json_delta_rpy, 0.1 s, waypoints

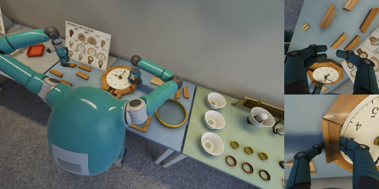R 447 -123 61, 0 0 -100, 17 99 0, 31, tips 0 -24 145, 12 24 146, -12 24 147. L 353 355 204, 1 0 -100, 91 41 1, 20, tips 0 19 129, 12 -18 131, -12 -18 131. Base. Camera -227 -301 907, 56 9 -82, 26 -96 7

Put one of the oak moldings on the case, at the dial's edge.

{"right": {"position": {"x": -0.2, "y": 0.0, "z": -5.5}, "rotation": {"roll": 0.2, "pitch": 0.1, "yaw": -0.4}, "grip": 0.14, "thumb": {"thumb_x": 0.0, "thumb_y": 27.1, "thumb_z": -11.5}, "index": {"index_x": 0.0, "index_y": -20.5, "index_z": -7.6}, "middle": {"middle_x": 0.0, "middle_y": -22.0, "middle_z": -8.0}}, "left": {"position": {"x": -0.2, "y": -0.4, "z": -0.3}, "thumb": {"thumb_x": 0.0, "thumb_y": 0.1, "thumb_z": 0.7}, "index": {"index_x": 0.0, "index_y": 0.2, "index_z": -0.1}, "middle": {"middle_x": 0.0, "middle_y": -0.7, "middle_z": 0.3}}, "base": {"forward": 0.1, "left": -0.2, "turn_left": 0.0}}
